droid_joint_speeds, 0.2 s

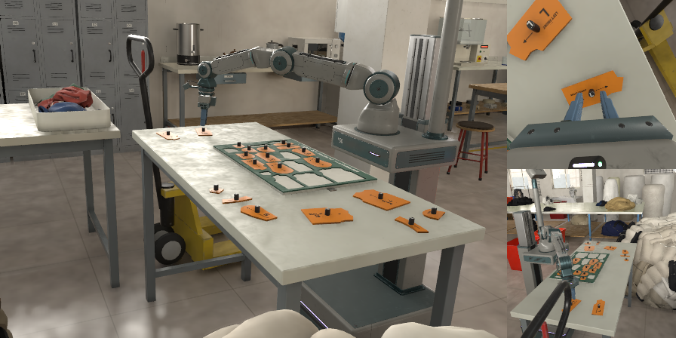R joints 49 74 -8 33 10 69 -26, 523 -575 867, 7 -4 -100, -48 -88 0, 32. Torso joints 536. Base. Camera 1275 1430 1329, -43 -85 -30, -90 44 4

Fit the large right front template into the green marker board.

[0.00, 0.08, 0.01, 0.01, 0.00, -0.09, 0.00, 0.71, 0.000, 0.000, 0.000, 0.00]
